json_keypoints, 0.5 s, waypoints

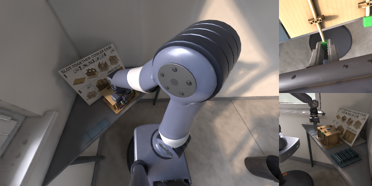R 303 235 932, 0 -1 -100, 69 -72 0, 13. Base. Camera 10 151 1486, 54 -3 -84, -5 -100 0
{"arm": {"points": [302.9, 236.2, 1052.5, 291.3, 247.3, 932.4, 314.0, 223.5, 932.5]}, "base": [0.0, 0.0, 0.000]}

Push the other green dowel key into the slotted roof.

{"arm": {"points": [318.8, 250.9, 1052.0, 311.8, 257.5, 931.9, 325.6, 243.1, 932.0]}, "base": [0.0, 0.1, 0.000]}
